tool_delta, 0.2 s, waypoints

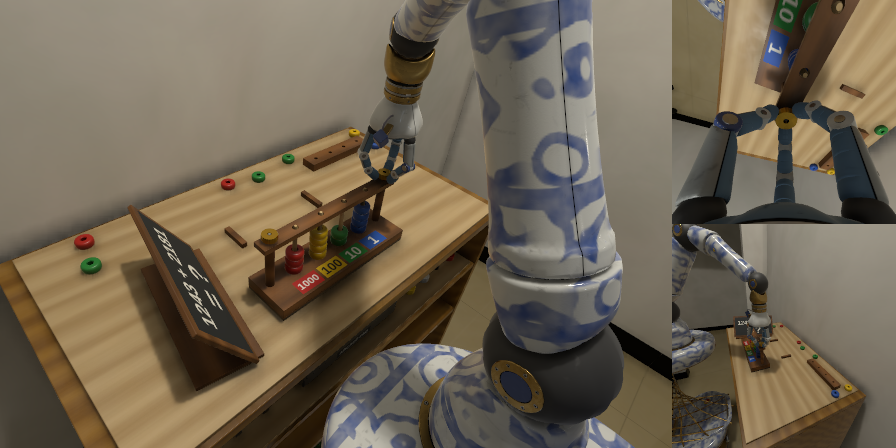R 135 415 654, 1 100 2, -60 -1 80, 20, tips 0 -15 146, 17 10 146, -15 11 146. Base. Camera 570, 6 64 76, 100 -10 0

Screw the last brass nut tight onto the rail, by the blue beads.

R501500499501498603485t500511494i482493491m516489491 B500500500
